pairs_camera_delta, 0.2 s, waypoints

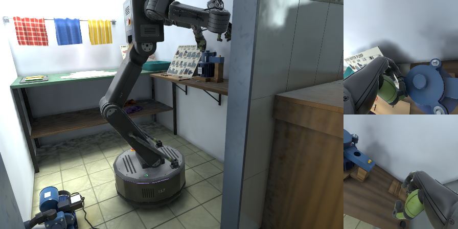R 322 -438 1258, 3 95 31, 87 -19 46, 23, tips 17 21 106, 17 73 107, 6 44 74, -10 40 66, -21 39 60. L 241 -479 1604, 4 95 31, -45 29 -84, 8, tips 18 -30 106, 18 -63 108, 7 -44 68, -10 -41 61, -22 -40 54. Base. Camera 1027, -3 -95 -32

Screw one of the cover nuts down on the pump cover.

R: position x=+0 y=-1 z=+0 rotation rx=+0.1 ry=-0.6 rz=-0.2 grip=+1 thumb thumb_x=+0 thumb_y=+0 thumb_z=+0 index index_x=+0 index_y=+1 index_z=+0 middle middle_x=+0 middle_y=+0 middle_z=+0 ring ring_x=+0 ring_y=+0 ring_z=+0 little little_x=+0 little_y=+0 little_z=+0 | L: position x=-1 y=+0 z=-3 rotation rx=-0.5 ry=-25.7 rz=-8.1 grip=-5 thumb thumb_x=+0 thumb_y=-2 thumb_z=+0 index index_x=+1 index_y=+5 index_z=+0 middle middle_x=-1 middle_y=+0 middle_z=+6 ring ring_x=+0 ring_y=+1 ring_z=+6 little little_x=+1 little_y=+1 little_z=+6 | base forward=+0 left=+0 turn_left=+0.0
